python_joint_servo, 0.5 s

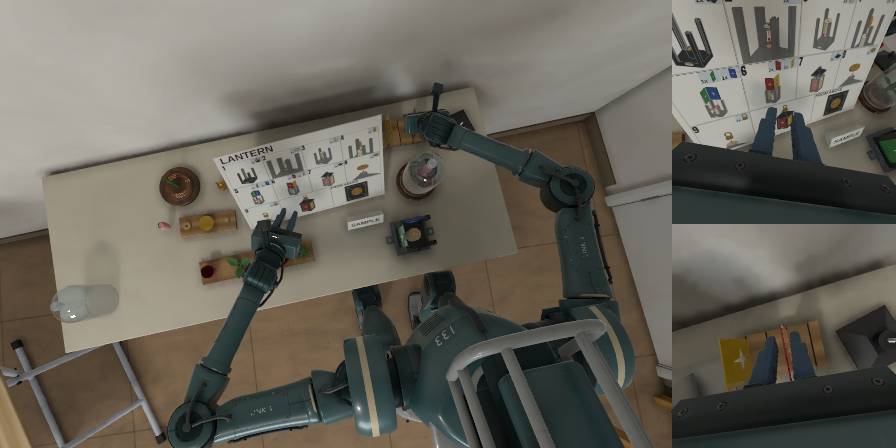R joints 84 12 -102 62 -117 58 62, 661 -61 867, 51 0 -86, -1 -100 0, 17. L joints 62 98 -81 129 -112 24 18, 428 333 948, 69 -33 -64, -41 -91 2, 19. Torso joints 383. Base. Camera 278 237 1922, 11 -2 -99, -17 -99 0
right.servo_j([1.462, 0.204, -1.775, 1.078, -2.039, 1.020, 1.089])
right.gripper.move(0.017)
left.servo_j([1.086, 1.708, -1.415, 2.245, -1.960, 0.415, 0.321])
left.gripper.move(0.019)
torso.move(0.383)
base.move(0.000, 0.000, 0.000)

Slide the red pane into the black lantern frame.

right.servo_j([1.462, 0.204, -1.775, 1.077, -2.039, 1.020, 1.088])
right.gripper.move(0.005)
